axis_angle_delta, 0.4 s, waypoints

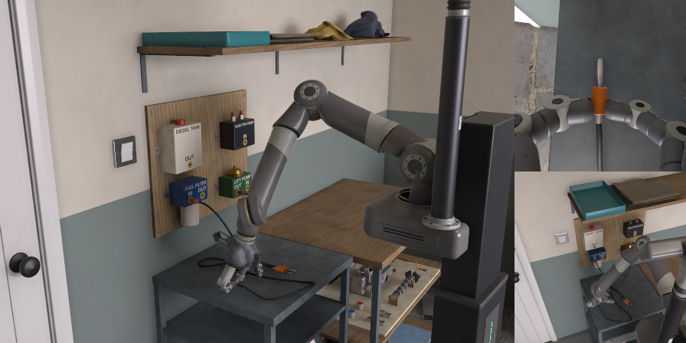R 524 299 826, 31 0 -95, 15 -99 5, 8, tips 0 -18 156, 30 100 174, 0 13 159, -30 111 168. Camera -530 1396 1600, 63 -73 -26, -76 -65 -1

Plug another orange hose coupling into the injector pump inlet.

position: -1.4 -0.3 1.5; rotation: 0.45 0.54 -0.71 0.2; gripper: 0.0; thumb: 0.0 0.9 -0.4; index: 0.0 -0.7 0.3; middle: 0.0 -1.6 -0.8; ring: 0.0 -1.2 0.7
